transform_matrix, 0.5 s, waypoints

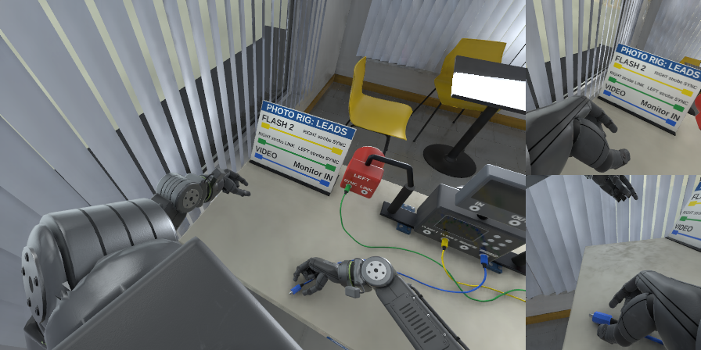R 315 114 24, -67 17 -73, 25 97 0, 15, tips 12 20 105, 13 59 105, 5 37 62, -8 33 56, -18 33 49. L 359 363 179, 56 -53 -64, -56 -81 17, 16, tips 13 -20 105, 13 -60 106, 5 -36 62, -8 -34 56, -18 -33 50. Base. Head 44 49. Camera 108 55 687, 47 46 -75, 69 -72 0
right matrix: -0.702 0.254 -0.666 0.315 0.184 0.967 0.175 0.114 0.689 0.000 -0.725 0.024; gripper: 0.015; thumb: 0.012 0.020 0.105; index: 0.013 0.059 0.105; middle: 0.005 0.037 0.062; ring: -0.008 0.033 0.056; little: -0.018 0.033 0.049
left matrix: 0.606 -0.564 0.561 0.359 -0.263 -0.808 -0.528 0.363 0.751 0.172 -0.637 0.179; gripper: 0.016; thumb: 0.013 -0.020 0.105; index: 0.013 -0.060 0.106; middle: 0.005 -0.036 0.062; ring: -0.008 -0.034 0.056; little: -0.018 -0.033 0.050
base: 0.000 0.000 0.000
head: 0.767 0.854

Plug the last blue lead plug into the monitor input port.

right matrix: -0.701 0.247 -0.669 0.310 0.179 0.969 0.169 0.115 0.690 -0.001 -0.724 0.011; gripper: 0.012; thumb: 0.013 0.024 0.105; index: 0.013 0.056 0.105; ring: -0.009 0.034 0.056
left matrix: 0.606 -0.564 0.561 0.359 -0.262 -0.808 -0.528 0.363 0.751 0.173 -0.637 0.179; index: 0.012 -0.060 0.106; middle: 0.005 -0.037 0.062; little: -0.018 -0.032 0.051
